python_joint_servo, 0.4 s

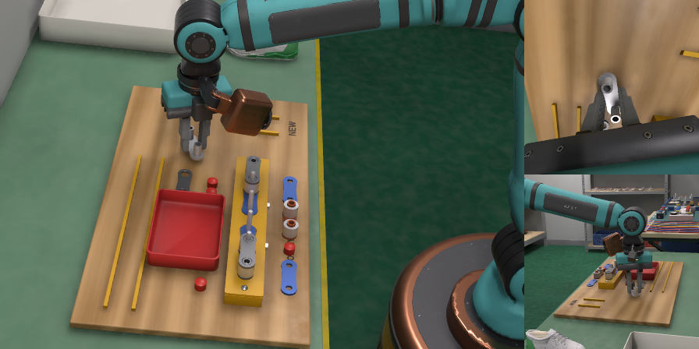R joints 18 10 94 0 75 -107, 723 -218 36, 0 0 -100, -100 2 0, 21. Camera 1132 929 972, -33 -70 -63, -93 35 10
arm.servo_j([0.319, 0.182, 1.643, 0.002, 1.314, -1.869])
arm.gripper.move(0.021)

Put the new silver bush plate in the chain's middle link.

arm.servo_j([0.219, 0.125, 1.603, 0.002, 1.413, -1.631])
arm.gripper.move(0.000)
